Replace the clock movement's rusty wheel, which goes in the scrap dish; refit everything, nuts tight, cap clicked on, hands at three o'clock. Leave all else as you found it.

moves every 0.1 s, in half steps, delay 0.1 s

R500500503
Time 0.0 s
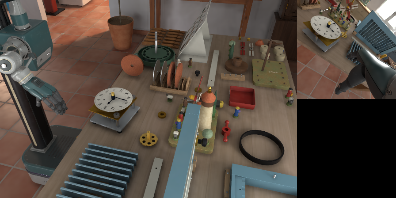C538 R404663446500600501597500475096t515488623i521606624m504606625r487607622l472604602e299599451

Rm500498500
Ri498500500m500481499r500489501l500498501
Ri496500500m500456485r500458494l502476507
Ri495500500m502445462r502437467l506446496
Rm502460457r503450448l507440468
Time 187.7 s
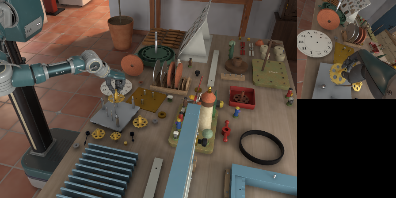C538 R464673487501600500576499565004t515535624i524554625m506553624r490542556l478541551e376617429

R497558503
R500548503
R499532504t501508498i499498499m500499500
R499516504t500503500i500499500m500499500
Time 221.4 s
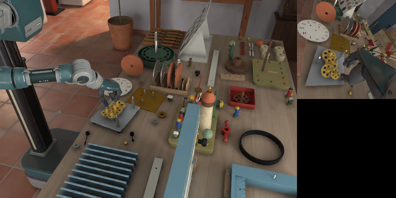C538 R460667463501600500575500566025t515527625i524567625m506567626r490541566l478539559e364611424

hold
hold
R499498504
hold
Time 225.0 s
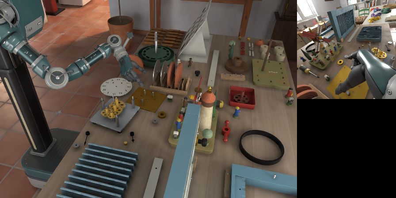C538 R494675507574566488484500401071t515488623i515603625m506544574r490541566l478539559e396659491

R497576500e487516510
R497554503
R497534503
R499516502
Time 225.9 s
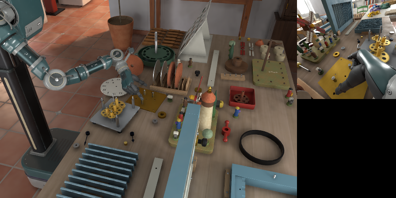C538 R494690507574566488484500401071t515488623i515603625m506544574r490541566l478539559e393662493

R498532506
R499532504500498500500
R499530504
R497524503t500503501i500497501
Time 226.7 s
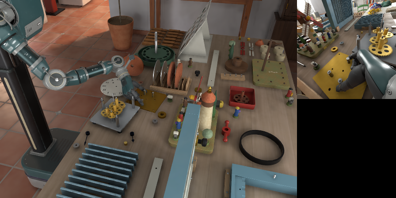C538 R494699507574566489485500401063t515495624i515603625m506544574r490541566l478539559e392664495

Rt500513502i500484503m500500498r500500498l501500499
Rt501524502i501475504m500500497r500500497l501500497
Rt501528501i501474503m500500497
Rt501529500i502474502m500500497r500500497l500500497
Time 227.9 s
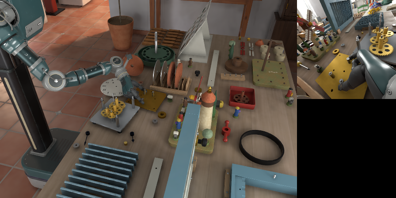C538 R495695507580559488485500401058t510498624i513597626m506544565r490541558l479541552e391664493

R497486503
hold
hold
hold
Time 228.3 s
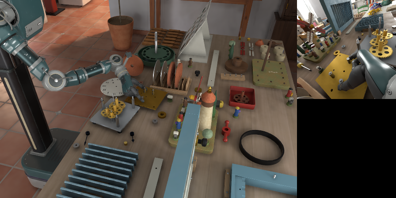C538 R495694507580559488485500401058t511498624i513597626m506545563r490542556l479542551e392663493

R497478503
R497462503t508528501m500500499r500501499
R497452503
R496452502
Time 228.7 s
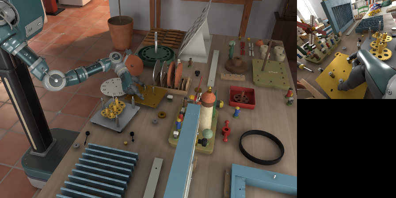C538 R495688507580559488485500401058t512498625i513597626m506545563r490542556l479542551e392663492

R499450502
R499450502
R497450503
R497450503e513488490
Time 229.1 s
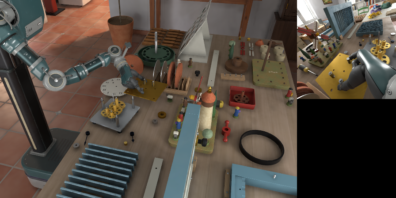C538 R495677507580559488485500401058t512498625i513597626m506545562r490543556l479542551e393662491

R499450502e514486489
R499450502500498497500t509528500i502475502e512488492
R498448499500496497500e510488490
R500450497500494500500e510488488
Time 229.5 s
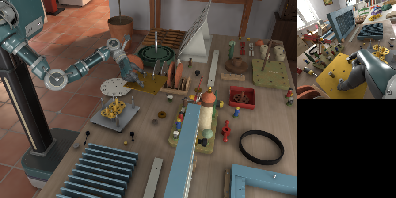C538 R495668507580559489486500401058t513498625i513597626m506545562r490543556l479542551e396659489

R499452494500492500500e508488484
R501452493500490500500t505527501e508488478
R505452484498482499500
R509458476500474497500
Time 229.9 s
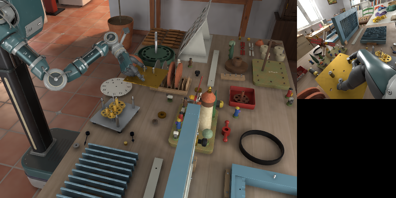C538 R496658504580559498498499400058t513498625i512597626m506545562r490543556l479542551e397657483

R511470470501470498500
R510482469500466500500
R508490468500464500500
R505492468501464498500e470486432
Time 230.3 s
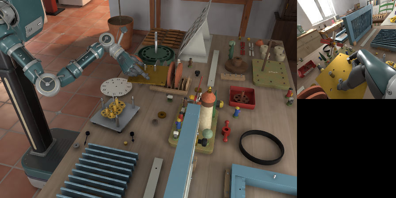C538 R499656498578560518523500403058t513498625i512597626m506545562r490543556l479542551e392656471

R503494468501464498500e469480431
R500494469500464500500e468480435
R496494471500464500500e465478438
R492494472501464498500e465474438
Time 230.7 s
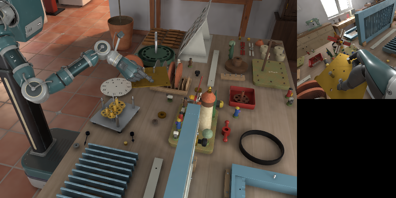C538 R499656492571560536545500411058t513498625i512597626m506545562r490543556l479542551e384652457

R487492471501464498500
R484492472500464500500
R480492471500464500500
R477494471501464498500
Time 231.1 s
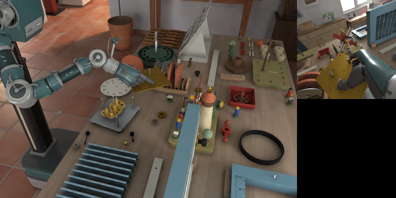C538 R496656487559560554568500426058t513498625i512597626m506545562r490543556l479542551e377645444

R474492468501464498500t505528500
R471492469502462501500
R467492465502464501500
R462492464501464498500
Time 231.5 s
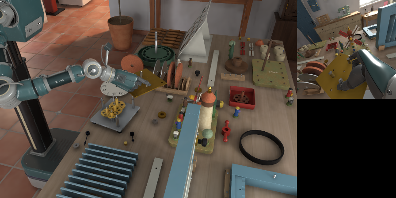C538 R490656480541560568585501448058t513498625i512597626m506545562r490543556l479542551e369633433

R461494463500464500500
R461492463500466500500e477480484
R461492466503466500500
R460494473503466500500
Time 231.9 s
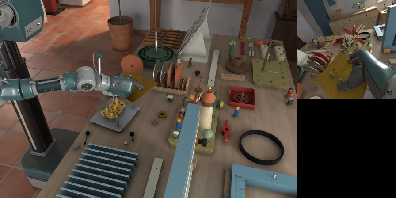C538 R481656472522560576596501471058t513498624i512597626m506545562r490543556l479542551e364628429

R470502480501474498500
R480510489500486500500
R491508498502494501500
hold
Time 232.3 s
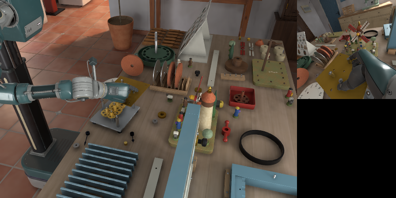C538 R476658469513560579599500484058t513498624i512597626m506545562r490543556l479542551e363630429

hold
R497494503
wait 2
R496494502
hold
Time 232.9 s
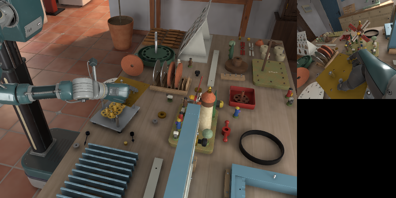C538 R476658469512560579599501484058t513498624i512597626m506545562r490543556l479542551e363630429

hold
hold
R481494505
R463494511500498500500
R447494514500498497500t505528501i504475503
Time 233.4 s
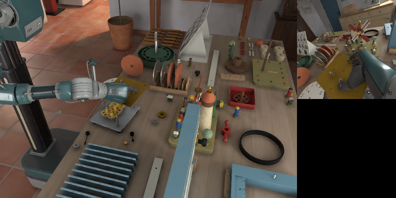C538 R474658470512560579599501484058t513498624i512597626m506545562r490543556l479542551e359629428

R443494513500498497500
R449498512
R460504511
R478512508500498500500
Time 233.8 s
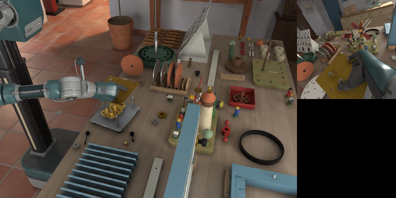C538 R462659472512560579599499485059t511498625i514597626m506545562r490543556l479542551e349627425

R492514504
R497508503
hold
hold
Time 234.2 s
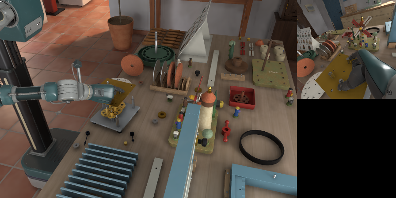C538 R461662473512561579599499486059t511498625i514597626m506545562r490543556l479542551e349628426

hold
R497500500502502501500t508529500i502476502e500494497
R497504500503506503500
R497506500
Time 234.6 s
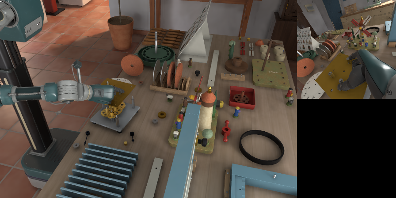C538 R461663472513560579599500484058t512498625i513598626m506545562r490543556l479542551e349627425

R499506502
R499506502
R499504502
R497502503t505527501
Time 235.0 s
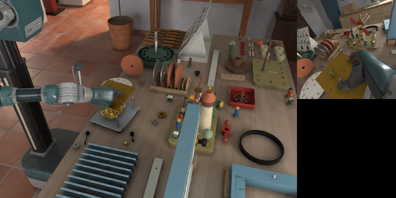C538 R461666472513560579599500483057t513499625i513598626m506545562r490543556l479542551e349628426

hold
hold
hold
R499504502
